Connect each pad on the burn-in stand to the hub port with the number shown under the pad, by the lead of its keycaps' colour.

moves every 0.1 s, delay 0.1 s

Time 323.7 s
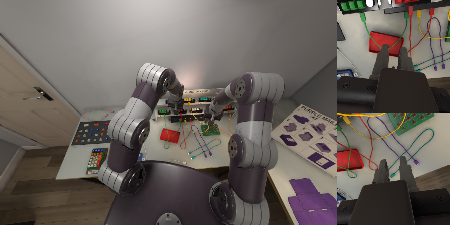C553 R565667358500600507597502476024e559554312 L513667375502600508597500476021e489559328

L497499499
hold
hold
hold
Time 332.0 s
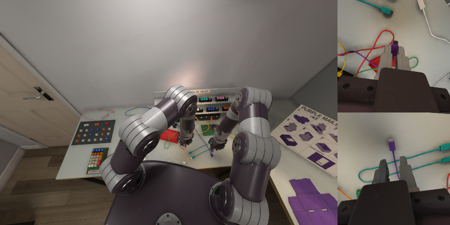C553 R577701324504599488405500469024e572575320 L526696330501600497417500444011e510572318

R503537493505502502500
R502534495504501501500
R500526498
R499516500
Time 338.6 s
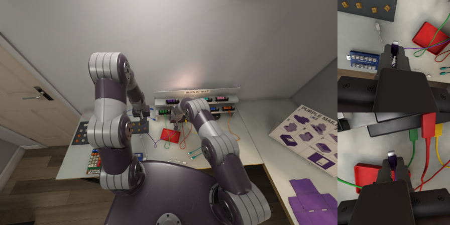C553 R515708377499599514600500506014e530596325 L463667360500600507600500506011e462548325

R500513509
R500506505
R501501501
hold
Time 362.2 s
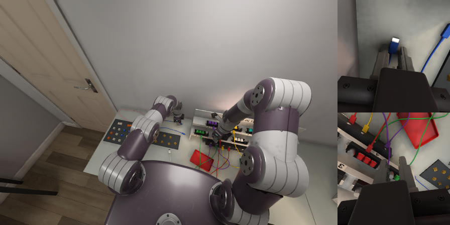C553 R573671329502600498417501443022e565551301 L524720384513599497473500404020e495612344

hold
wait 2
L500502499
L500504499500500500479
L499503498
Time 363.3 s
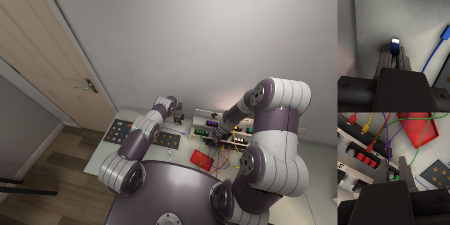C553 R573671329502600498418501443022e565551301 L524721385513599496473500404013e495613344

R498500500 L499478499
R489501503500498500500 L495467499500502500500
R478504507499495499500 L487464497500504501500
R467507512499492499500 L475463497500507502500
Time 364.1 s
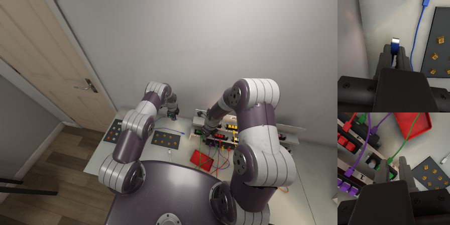C553 R556675336504600496426501433022e553555307 L510700383511599496460501409013e488588345

R454511517499490499500 L449473495501514503500
R456512518499490499500 L449472495501514504500
R460514520499490499500 L450473495501515504500
R471520522499489499500 L450473496501515503500
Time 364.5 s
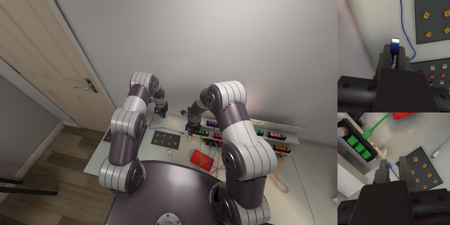C553 R537680344508600495437501423022e540563312 L489688382507600496441501419013e476575343

R483526525499489499500 L452474496501514503500
R496532528499490499500 L460478496501511502500
R505534528500491499500 L470483496501509502500
R509531524500492499500 L484490497
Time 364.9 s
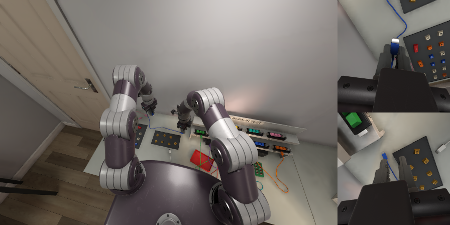C553 R528691355511599494449500414022e534577320 L470678381503600498427501432013e465566339

R508523518501494499500 L495496498
R505513510501496500500
hold
hold
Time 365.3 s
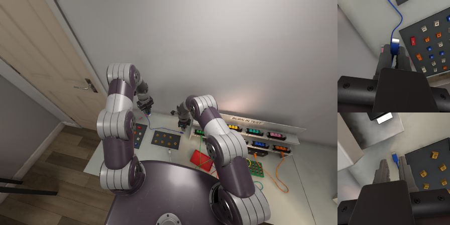C553 R531701363513599494457500410022e534590324 L465676381502600498424500435013e463564338

hold
hold
hold
R502500499 L502499499
R502500499
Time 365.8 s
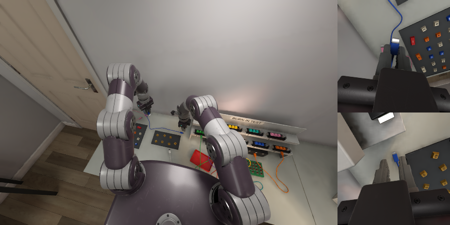C553 R531701363513599495457501410022e534590324 L465676381502600498424500435013e463564338

L502499499
hold
hold
hold
R493513502501495502500
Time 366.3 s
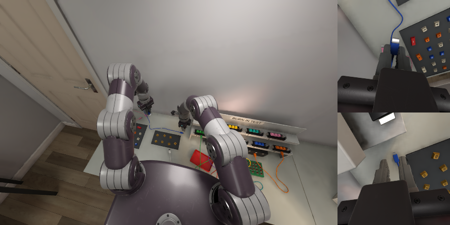C553 R531701363513599495457501410022e535590324 L466676381502600498424500435013e463564338

R485528505502490505500
R486535504502491505500
R491534503502494504500
R496527501501496502500
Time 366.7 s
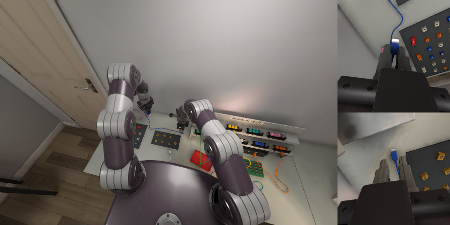C553 R527711365509600497466501406022e533599325 L466676381502600498424500435013e463564338

R499517500
R500510499
R500507499
hold
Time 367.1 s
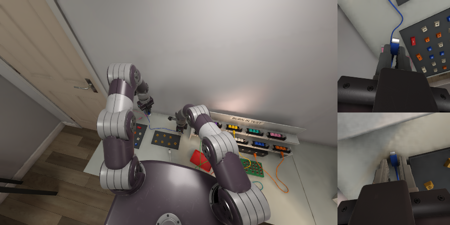C553 R525719366507600498470501405022e533607326 L466676381502600498424500435013e463564338

hold
R501501499500500500479
hold
hold
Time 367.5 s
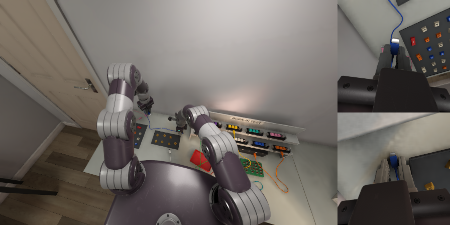C553 R525720366507600498470501405012e533608326 L466676381502600498424500435013e463564339

hold
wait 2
R500489499
R499476499500498500500
R495461499500495500500 L501499499
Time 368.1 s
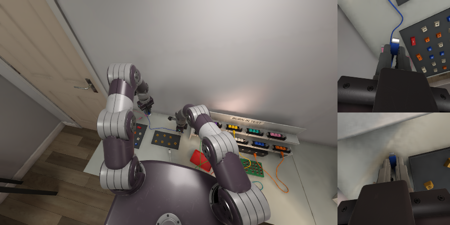C553 R525718366507600499470501405011e533607326 L466676381502600498424500435013e463564338

R490453497500492500500
R486448496500488500500
R484445496499484500500 L500496498500499500500
R486445494499483499500 L500486497500494500500
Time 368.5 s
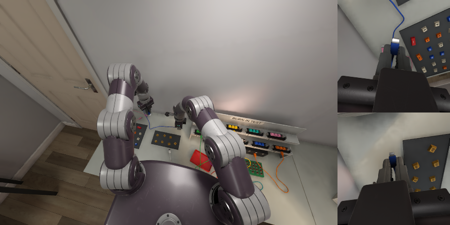C553 R520698365507600501484502401011e531590323 L466676381502600498424500435013e463564338

R490444491499483499500 L501474495500488500500
R495445486499483500500 L503464492500481499500
R500445483499484500500 L507458489500476499500
R508451481499484500500 L517465484499474499500
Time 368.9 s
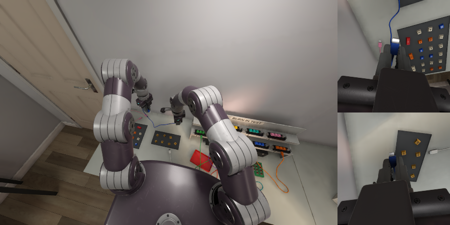C553 R517675361508600502509502400011e530570315 L466664379503600499440501420013e463557333

R517459480499483500500 L528478480499474498500
R530473478499483500500 L539490477500474498500
R542486476499483500500 L547497475500473498500
R549494474499483499500 L550501474500473498500
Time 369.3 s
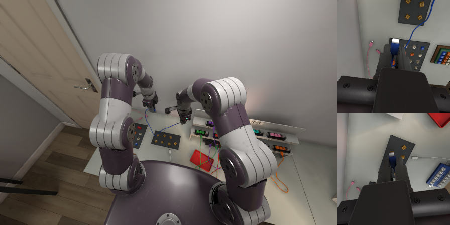C553 R526660353507600504533501406011e535555306 L479656371505600501474502403013e468548325

R552497473499483499500 L551501473500473498500
R551498473500483499500 L549501473500474498500
R551498473500483499500 L549502472500474498500
R553498473500483499500 L550502472500473497500
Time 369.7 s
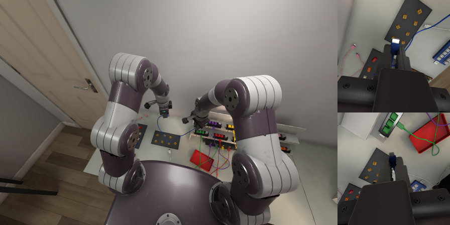C553 R546659342506600505556501417011e546547299 L499657360505600503514503401013e478545318

R553498473499483499500 L550501473501474497500
R552498474499483499500 L550502472500474498500
R551498474500484499500 L549502473500473498500
R552499473500483499500 L549502473501473498500
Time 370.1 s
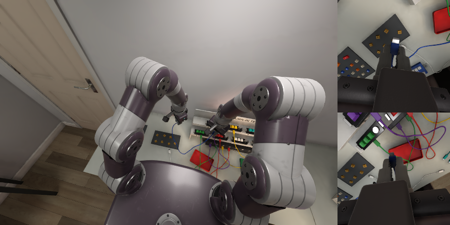C553 R568659332504600506574501433011e558543293 L519658348505600507551503414013e489545312

R551499473499483499500e516498492 L548501473501474498500e531504487
R552498473499483499500 L549501472500473498500
R552498474500484499500e531497490 L548502472500474498500e517506493
R552499474500483499500e519498494 L548503473501474499500e529513484
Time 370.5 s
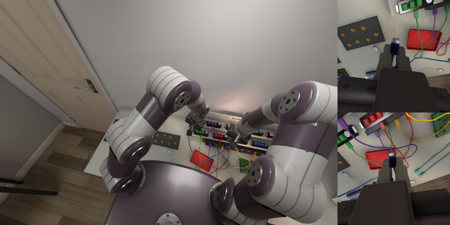C553 R590660321503600507588501453011e570542287 L539660337503599510581504441013e501548306

R548499475499484499500e528502488 L545502474501475499500e518509492
R541499478500486499500 L538502477501478499500
R532499483500490499500 L529502482500484499500
R517499490499494499500 L515500491500491499500
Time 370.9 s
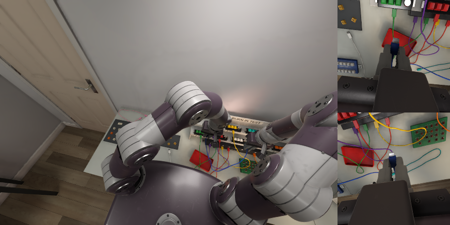C553 R609660311501600508596501473011e581543282 L556661327499599513596505471013e511553300

L504499497
R499498499500500499500 L499500499500500500500
L498500499
hold
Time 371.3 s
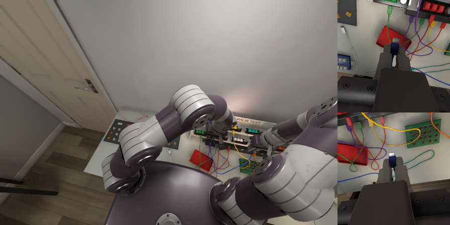C553 R612659310502600508597500476011e584543280 L559661326499599512597504476013e514555298

hold
hold
R498499500 L498499500
R497499500 L497499500
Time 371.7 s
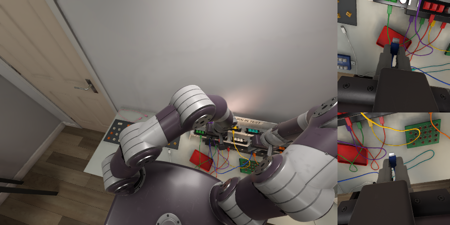C553 R612660310502600508597500476011e584543280 L559661326499599512597504476013e514555298

hold
R498499499
hold
hold
B500497500
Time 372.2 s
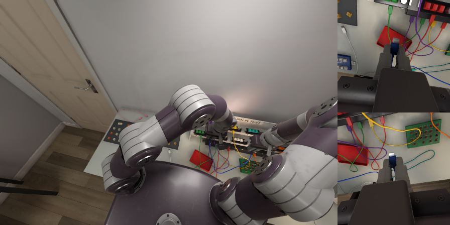C553 R612660310502600508597500476011e584543280 L559661326499599512597504476013e514555298

L498499499 B499488500
B497474500
B495461500
B494451500
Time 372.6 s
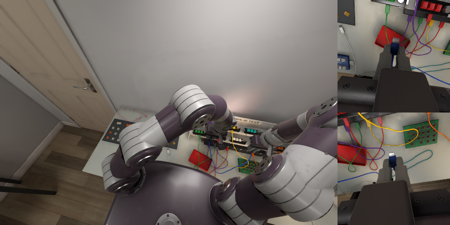C553 R613659309503600507597499476011e587543279 L560661325500599512597503476013e517555297

B493445500
B493444500
B494447500
B495452500
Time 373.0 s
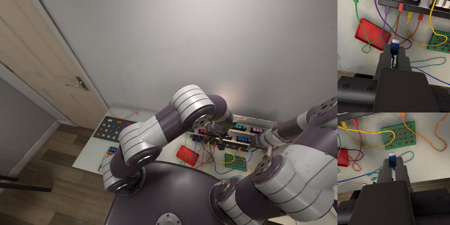C553 R611660310502600508597500476011e583543281 L558661326498599513597505476013e513555298

B496461500
B497473500
B498486500
L496499500
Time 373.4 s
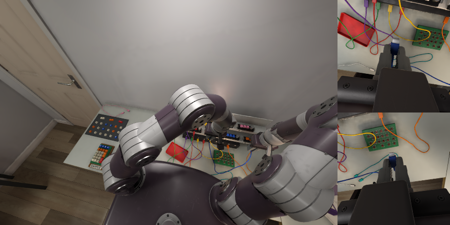C553 R610660310501600508597500476011e581543281 L557661326498599513597505476013e512555299

hold
hold
hold
hold
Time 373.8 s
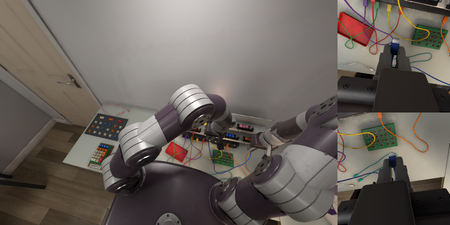C553 R612659310502600508597500476011e584543280 L559661326499599512597504476013e515555298

hold
hold
hold
hold
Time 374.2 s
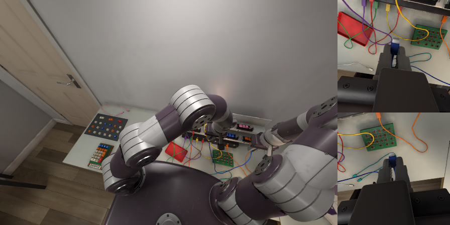C553 R611660310502600508597500476011e583543280 L558661326499599513597504476013e514555298

hold
hold
hold
R511499497 L510499497
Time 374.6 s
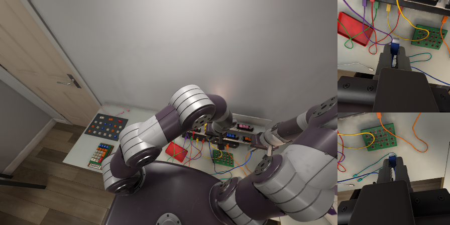C553 R612660310502600508597500476011e584543280 L559661326499599512597504476013e514555298

R523498495 L520501495
R528499494 L526508495
R527499495 L526517497
R516499497 L518530499500499499500
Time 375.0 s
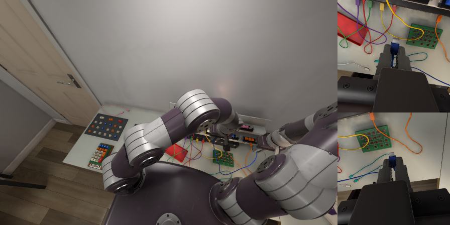C553 R620659308501600508597501476011e588545279 L566662325498599512597505476013e519560298

R504498498 L508540502
R498498499 L501547504
L499549505
L499551505
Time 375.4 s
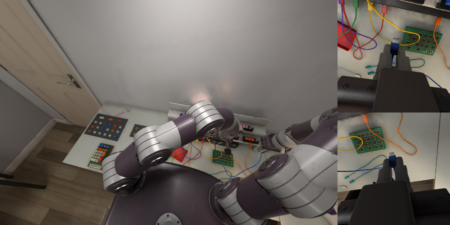C553 R624659307502600508597500476011e590545279 L571678325498599512597505477013e526573300

L500551506
L500548506
L500545507
L500538509
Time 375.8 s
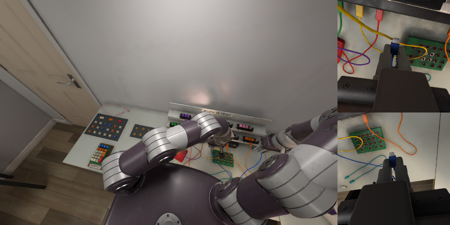C553 R624659307502600508597500476011e590545279 L572700328498599512597505477013e531590303

L500530511
L500519511
L500511508
L500504504
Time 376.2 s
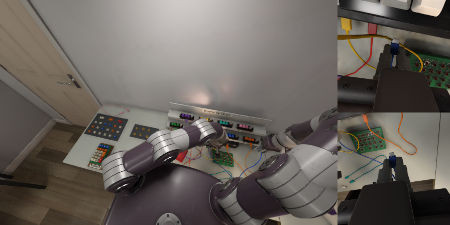C553 R624659307502600508597500476011e590545279 L573714332498599512597504477013e532604306

L499501501
hold
hold
hold
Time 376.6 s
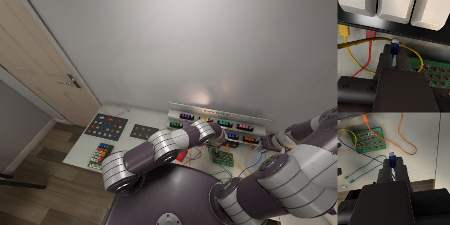C553 R624659307502600508597500476011e590545279 L573715333499599512597504477013e531606307

hold
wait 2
L500499502
L501499505
L501499506
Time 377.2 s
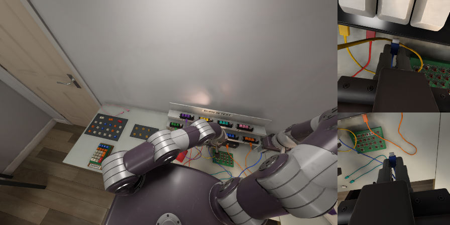C553 R624659307502600508597500476011e590545279 L573715334499599512597504477013e531606307

L500499504
L500499504
L500499504
L500499506
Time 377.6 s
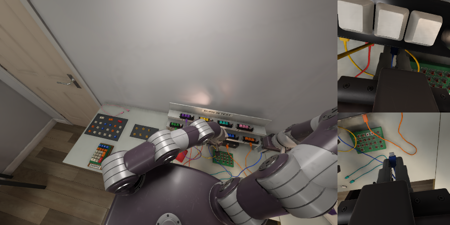C553 R624659307502600508597500476011e590545279 L574715336499599512597504477013e531607308

L500499508
L501500510501500500500
L502500512503500500500
L502500516
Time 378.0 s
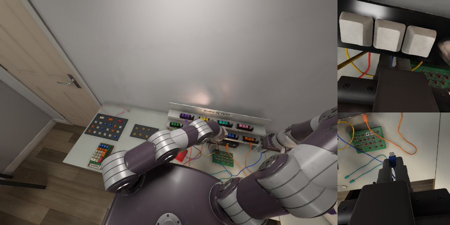C553 R624659308502600508597500476011e590545280 L574715338498599511597504477013e531609310

L503500519504500499500
hold
hold
L502500510502499499500
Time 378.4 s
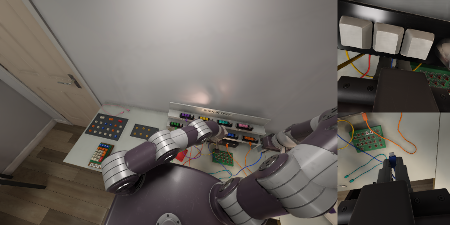C553 R624659308502600508597500476011e590546281 L575715341498599512597505477013e531610312

L500499503501499499500
L499499500
L498499498500499500500
L498499498
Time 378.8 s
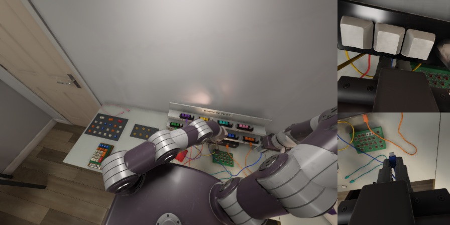C553 R624659308502600508597500476011e590545279 L574715338499599512597504477013e531609309

hold
hold
hold
L499499499
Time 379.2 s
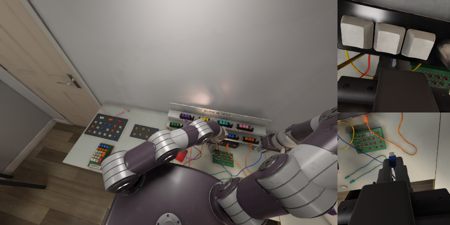C553 R624659307502600508597500476011e590545279 L574715338499599512597504477013e531609309

R499499500 L499499500500500500510
hold
hold
hold
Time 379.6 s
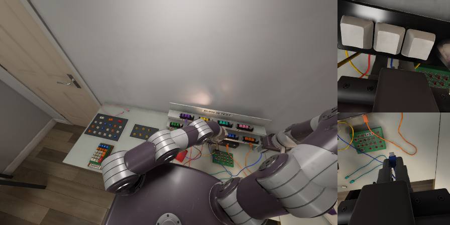C553 R624659308502600508597500476011e590546279 L574715338499599512597504477023e531609309

L499498499
L499492496
L498483492
L497469489
L497458487
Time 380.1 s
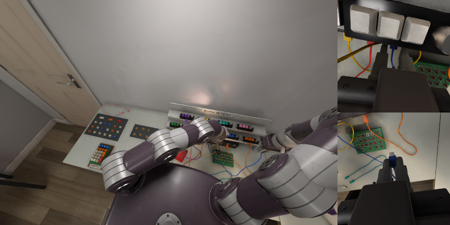C553 R624659307502600508597500476011e590546279 L574710336499599512597504477023e531605308

L497449486
R497499500 L496445486
R490502506 L495444486
R480505512 L492448487
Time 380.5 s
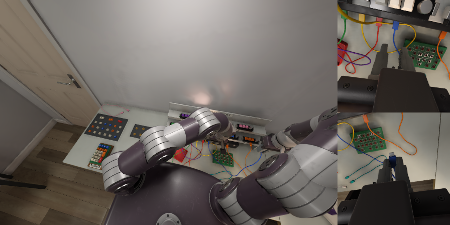C553 R624660308502600508597500476011e590546279 L573689331499599513597504477023e529585304

R471508519 L482455488499500500500
R465511523 L471465489498500500500
R465516525 L459475491497500500500
R469521523 L452483492497500499500
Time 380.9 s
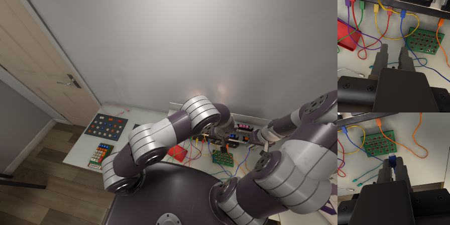C553 R612664317502600507597499476011e586547285 L564672326500599511597502477023e521567301

R479529520 L456489493497500499500
R489537516 L465493494
R497542514 L480496496498500501500
R502542513
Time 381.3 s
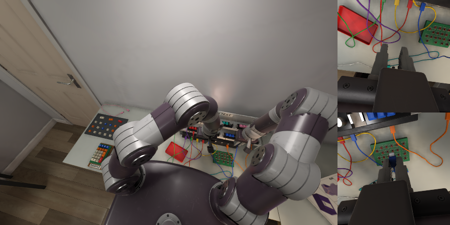C553 R605678325502600507597500476011e586556296 L549668324502600508597500477023e512555300

R503537512 L498499499
R502529512
R501518510
R501509508
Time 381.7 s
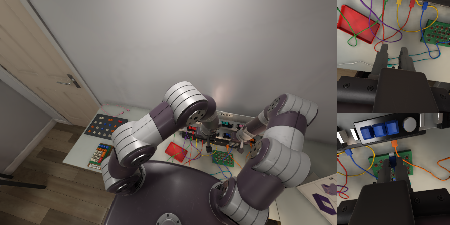C553 R605693330501600507597500476011e590570305 L548668323501600507597501477023e510554300

R501503504
hold
hold
R499499500
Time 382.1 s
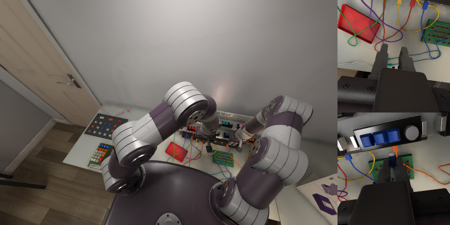C553 R606695332502600508597500476011e591573307 L548668323501600507597501477023e510555300

hold
R500500503
R502501505
R502501505501500500500
R500500503
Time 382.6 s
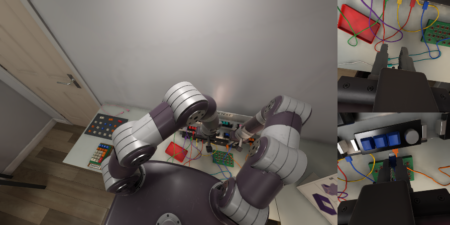C553 R607695334502600508597500476011e591574307 L548668323501600507597501477023e510555300

R500499503
R500499504
R500499506
R501499508
